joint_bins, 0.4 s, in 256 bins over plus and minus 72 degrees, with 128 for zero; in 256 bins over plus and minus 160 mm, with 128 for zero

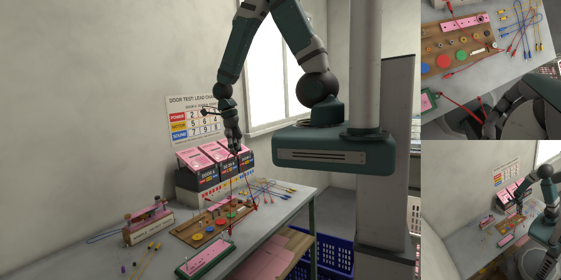R joints -2 13 138 42 78, 331 45 325, -32 58 -75, 5 -78 -62, 0, tips 18 39 106, 19 51 108, 7 44 65. Torso joints 824. Camera -76 733 527, 58 -79 -18, -81 -57 -10

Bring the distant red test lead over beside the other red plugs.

143 144 129 114 122 0 128 128 128 128 128 128 128 128 128 128
